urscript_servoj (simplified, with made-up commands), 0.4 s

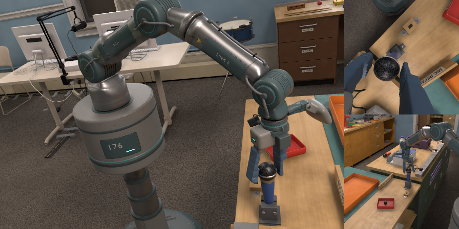R joints -40 59 65 0 56 31, 569 456 159, 0 0 -100, -16 99 0, 66. Torso joints 302. Camera 1228 185 751, -88 3 -47, 14 97 -19
servoj([-0.7016, 1.0231, 1.1355, 0.0023, 0.9796, 0.5348])
rq_move(68)
set_torso([0.302])

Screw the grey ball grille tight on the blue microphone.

servoj([-0.7045, 0.9538, 1.2797, -0.0007, 0.9022, -0.3679])
